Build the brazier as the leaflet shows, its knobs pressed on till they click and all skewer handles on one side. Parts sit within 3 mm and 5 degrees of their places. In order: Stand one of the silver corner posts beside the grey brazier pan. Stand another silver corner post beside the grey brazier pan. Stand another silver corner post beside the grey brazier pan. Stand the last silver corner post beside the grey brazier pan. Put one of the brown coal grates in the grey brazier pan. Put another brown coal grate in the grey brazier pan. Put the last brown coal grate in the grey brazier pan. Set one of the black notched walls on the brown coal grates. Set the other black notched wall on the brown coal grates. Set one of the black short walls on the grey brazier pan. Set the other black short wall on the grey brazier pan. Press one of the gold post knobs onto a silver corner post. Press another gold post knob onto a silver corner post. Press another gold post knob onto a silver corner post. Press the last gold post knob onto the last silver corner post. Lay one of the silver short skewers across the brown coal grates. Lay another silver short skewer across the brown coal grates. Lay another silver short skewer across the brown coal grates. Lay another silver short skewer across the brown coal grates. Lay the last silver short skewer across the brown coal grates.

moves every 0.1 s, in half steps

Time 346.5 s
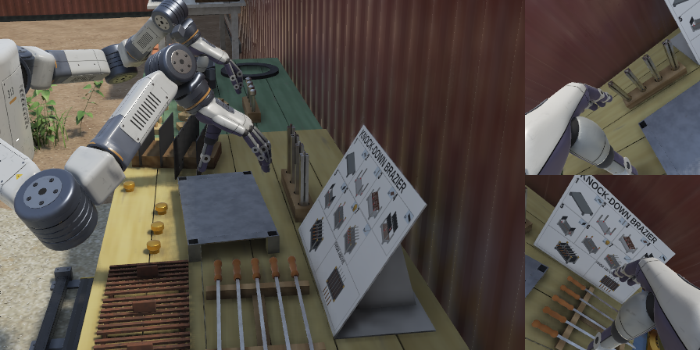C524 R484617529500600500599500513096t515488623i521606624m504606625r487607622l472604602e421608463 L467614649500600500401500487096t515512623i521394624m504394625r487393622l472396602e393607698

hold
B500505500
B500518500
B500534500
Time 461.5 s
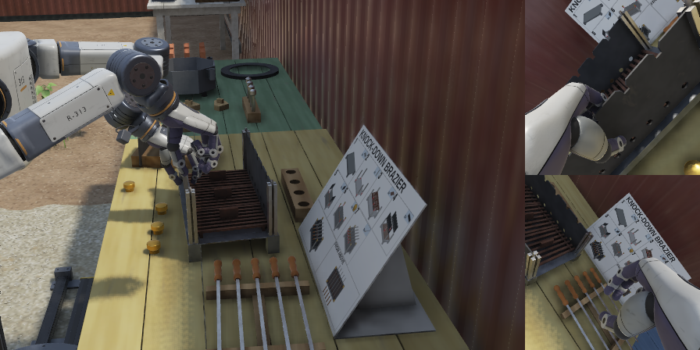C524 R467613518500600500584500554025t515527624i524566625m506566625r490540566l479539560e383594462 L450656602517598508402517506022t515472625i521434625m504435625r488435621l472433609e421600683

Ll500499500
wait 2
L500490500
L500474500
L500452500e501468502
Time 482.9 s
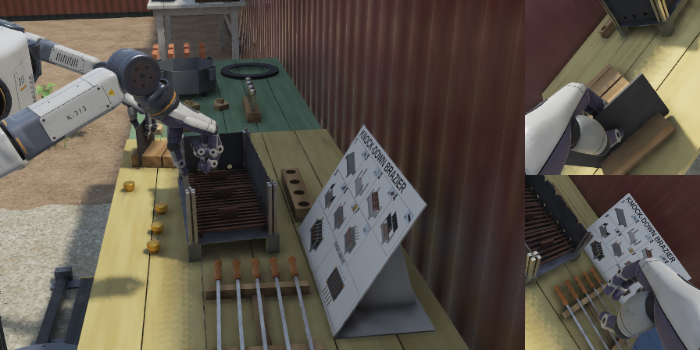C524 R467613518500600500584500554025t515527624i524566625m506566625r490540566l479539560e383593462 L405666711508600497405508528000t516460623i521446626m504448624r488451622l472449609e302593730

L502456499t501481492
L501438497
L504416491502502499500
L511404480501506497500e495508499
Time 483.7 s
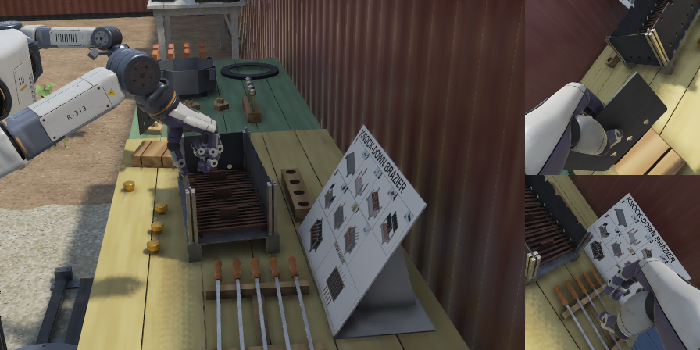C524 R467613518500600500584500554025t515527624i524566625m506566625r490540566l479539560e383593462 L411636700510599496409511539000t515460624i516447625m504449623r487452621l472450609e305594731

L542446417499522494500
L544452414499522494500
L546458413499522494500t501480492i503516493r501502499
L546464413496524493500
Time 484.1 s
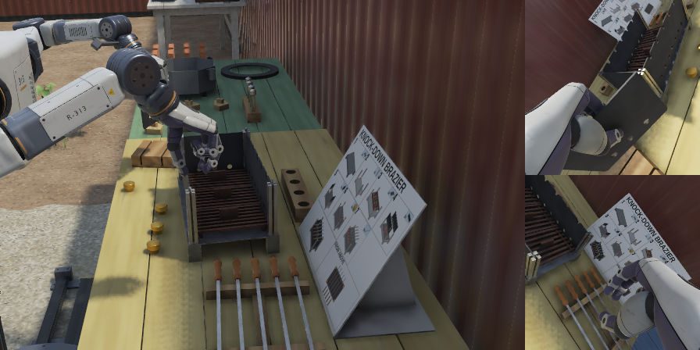C524 R467613518500600500584500554025t515527624i524566625m506566625r490540566l479539560e383593462 L421626682514599493417515553000t515460624i517447625m504449623r487453621l472450609e323593737

L545468411496524493500
L546470408496524493500t500480492i503517493r500501500
L547472410496524493500
L549476409497524495500
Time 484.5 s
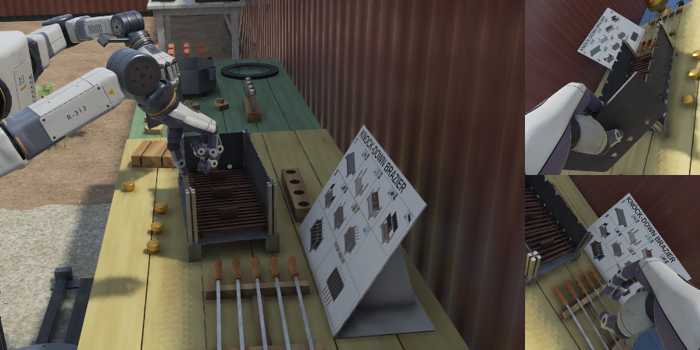C524 R467613518500600500584500554025t515527624i524566625m506566625r490540566l479539560e383593462 L429621665516598489427520565000t515460624i516447625m504449623r488453621l472450609e345591739

L549480409497524495500e610490486
L546480408496524493500e607486477
L546482408494524494500e603486470
L548484407494524494500
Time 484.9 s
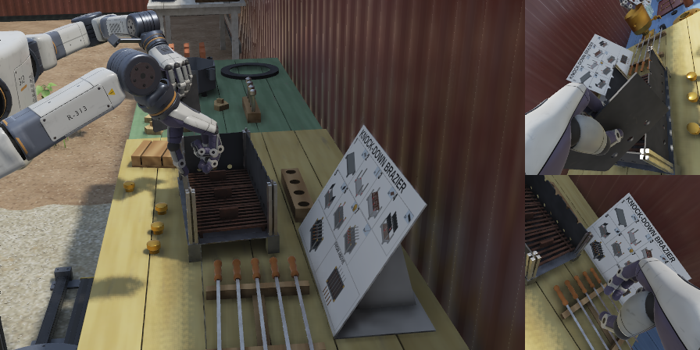C524 R467613518500600500584500554025t515527624i524566625m506566625r490540566l479539560e383593462 L441617643517597482442525578000t515461624i517448625m504449623r487453622l472450609e369589734

L549488409494524494500
L548488407494524494500t500480491m501502499r500500499
L548490407494524494500
L548492407494524494500e590504436
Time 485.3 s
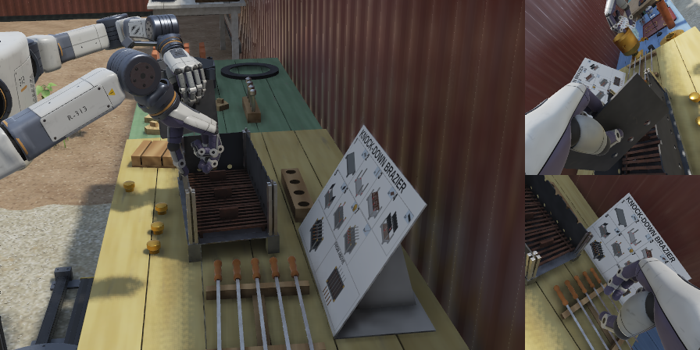C524 R467613518500600500584500554025t515527624i524566625m506566625r490540566l479539560e383594462 L450615625517596476455529585000t515461624i517448625m504449623r487452621l472450609e390589723

L549496409494524494500e582506434
L549496409492524495500e579514426
L549500409494524497500e573524420
L549500406494524497500e570520415
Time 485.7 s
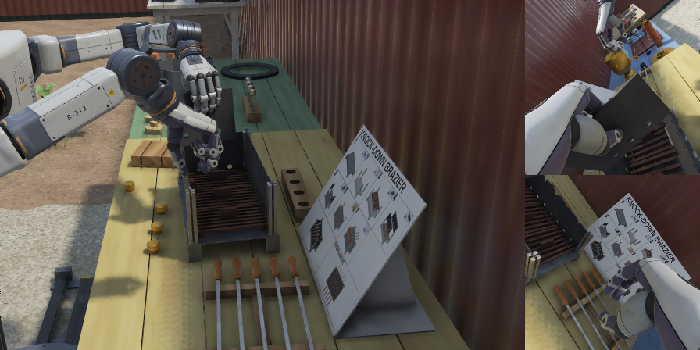C524 R467613518500600500584500554025t515527624i524566625m506566625r490540566l479539560e383593462 L460615605515594469472534590000t515461624i517448625m504449624r487452621l472450609e407592708

L549504406494524497500
L549504409492524495500
L546510413492524495500t499480492r500500501
L545512415494522497500
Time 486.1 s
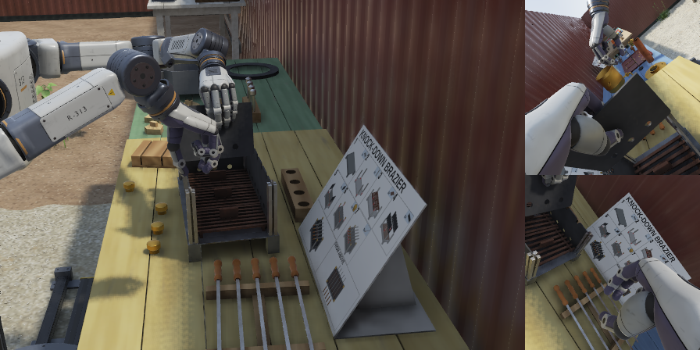C524 R467613518500600500584500554025t515527624i524566625m506566625r490540566l479539560e383594462 L471617583510592462492539592000t515461624i517448625m504449624r487451621l472450609e419599687

L538516427496518498500e530520406
L529518443496514498500r500502499e522512422
L517518467496510498500e511510452
L508516486
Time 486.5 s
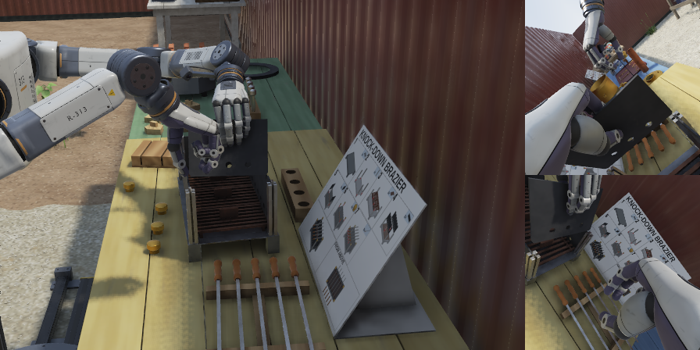C524 R467614517500600500584500554025t515527624i524566625m506566625r490540566l479539560e383593462 L478621570506591458503542591000t514461624i517448625m504449624r487451622l472450609e424602670

L502510499
hold
hold
hold
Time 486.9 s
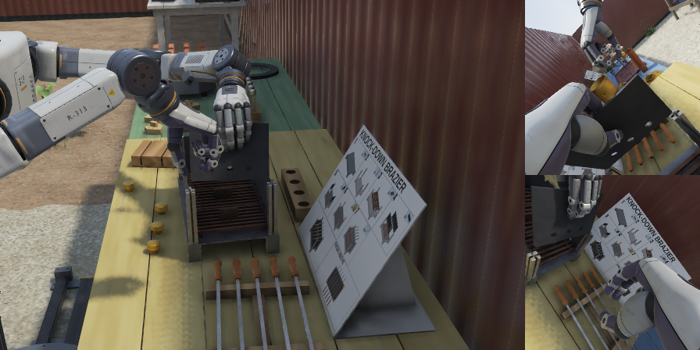C524 R467613518500600500584500554025t515527624i524566625m506566625r490540566l479539560e383593462 L478623570506591458503542591000t514461624i517448625m504449624r487452622l472450609e424603669

hold
hold
hold
L498494501
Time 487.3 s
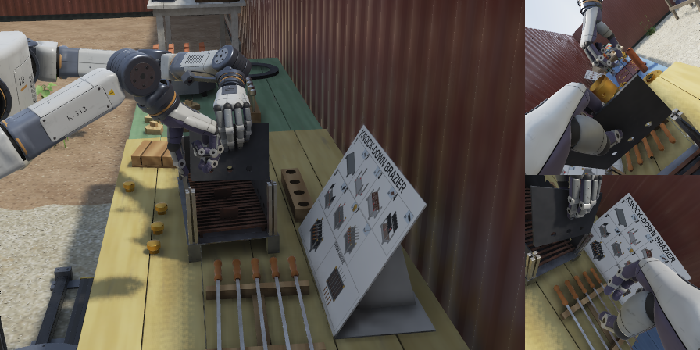C524 R467613518500600500584500554025t515527624i524566625m506566625r490540566l479539560e383593462 L478622570506591458503542591000t514461624i517448625m504449624r487451622l472450609e424603669

hold
hold
hold
L499500498498498497500
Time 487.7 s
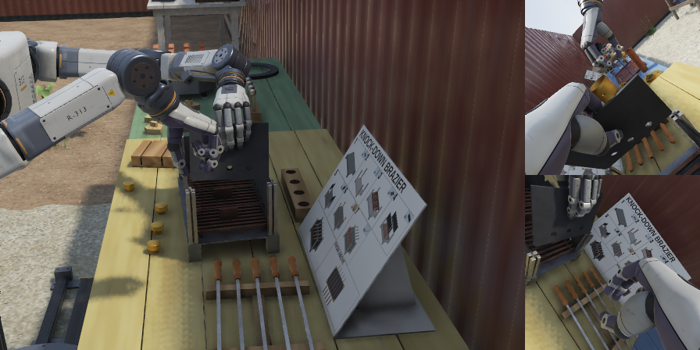C524 R467613518500600500584500554025t515527624i524566625m506566625r490540566l479539560e383593462 L478622570506591458503542591000t514461624i517448625m504449624r487451622l472450609e424603670

L497504495497496495500
L498506492496492493500
L498508492496492493500
L497508495
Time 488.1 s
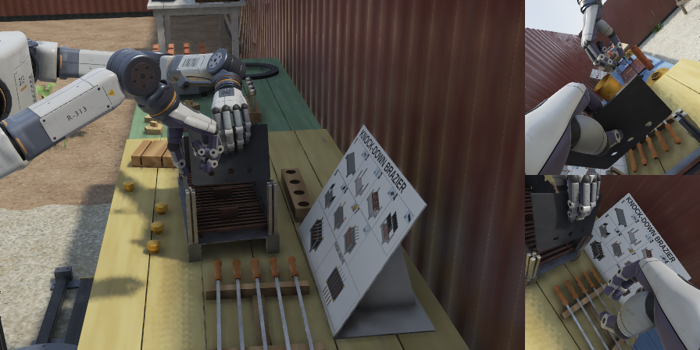C524 R467613518500600500584500554025t515527624i524566625m506566625r490540566l479539560e383593462 L478624568512589456500544590000t514461624i517448625m504449624r487451622l472450609e423605672

L496508498499498498500
hold
L498500501
hold
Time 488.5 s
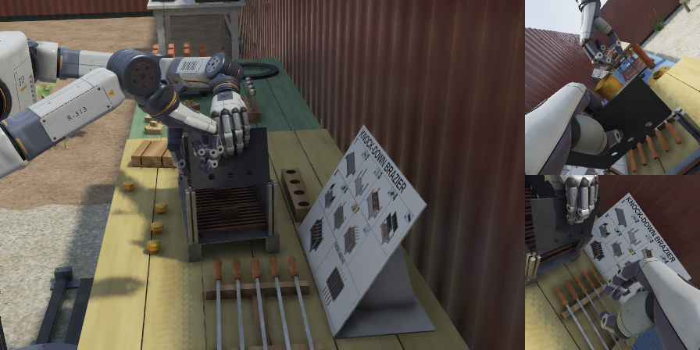C524 R467613518500600500584500554025t515527624i524566625m506566625r490540566l479539560e383593462 L478625568513589456500544590000t514461624i517448625m504449624r487451622l472450609e423606672

hold
L499500503
L500502504
L499502505
